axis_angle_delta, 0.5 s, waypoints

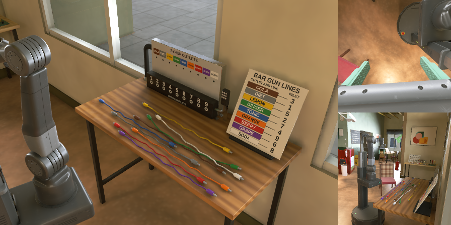R -37 314 415, 0 0 -100, 0 -100 0, 110. Base. Camera -47 -1066 1061, 43 71 -56, 86 -52 0

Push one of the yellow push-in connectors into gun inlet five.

position: 0.1 0.1 0.0; rotation: -0.61 0.76 0.20 0.1
base: 11.6 7.7 9.8
